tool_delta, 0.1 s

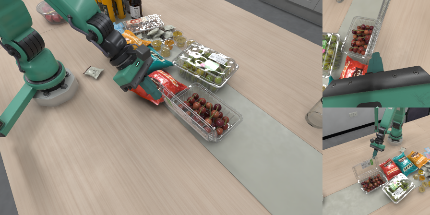R -21 418 351, 57 79 -22, -37 0 -93, 0. Camera 575, -1 81 59, 100 2 0

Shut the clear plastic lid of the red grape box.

R550463510504484493501
